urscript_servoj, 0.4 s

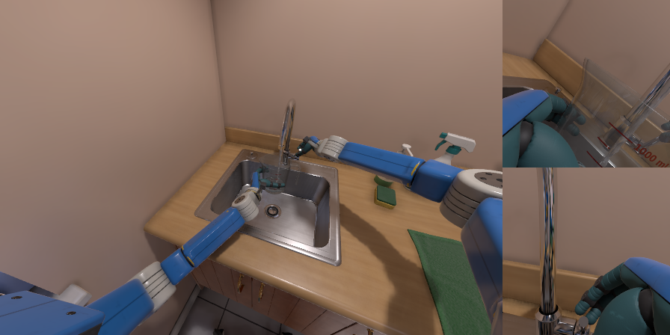R joints 71 55 -76 76 -139 30 -77, 798 -195 126, 39 51 -77, 89 -43 17, 26, tips 15 26 125, 21 67 125, 4 67 125. L joints 29 12 -39 87 -25 -32 135, 680 -75 72, 51 -83 -21, -85 -53 0, 96, tips 14 15 121, 21 -105 122, 4 -101 126. Torso joints 670. Base. Camera 142 0 556, 77 3 -63, 4 -100 0
servoj([1.2316, 0.9636, -1.3261, 1.3301, -2.4185, 0.5215, -1.3486]) # right
rq_move(187) # right
set_thumb([0.015, 0.026, 0.125]) # right
set_index([0.021, 0.067, 0.125]) # right
set_middle([0.004, 0.067, 0.125]) # right
servoj([0.5066, 0.2097, -0.6732, 1.5181, -0.4353, -0.5639, 2.3631]) # left
rq_move(0) # left
set_thumb([0.014, 0.015, 0.121]) # left
set_index([0.021, -0.105, 0.122]) # left
set_middle([0.004, -0.101, 0.126]) # left
set_torso([0.670])
set_base([0.000, 0.000, 0.0000])

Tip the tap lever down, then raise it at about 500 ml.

servoj([1.2321, 0.9642, -1.3269, 1.3382, -2.4152, 0.5244, -1.3482]) # right
rq_move(197) # right
set_index([0.021, 0.067, 0.126]) # right
set_middle([0.004, 0.059, 0.123]) # right
servoj([0.5047, 0.2121, -0.6731, 1.5244, -0.4338, -0.5656, 2.3626]) # left
rq_move(21) # left
set_thumb([0.014, 0.005, 0.122]) # left
set_index([0.021, -0.101, 0.124]) # left
set_middle([0.005, -0.086, 0.126]) # left
set_base([0.000, 0.000, -0.0002])
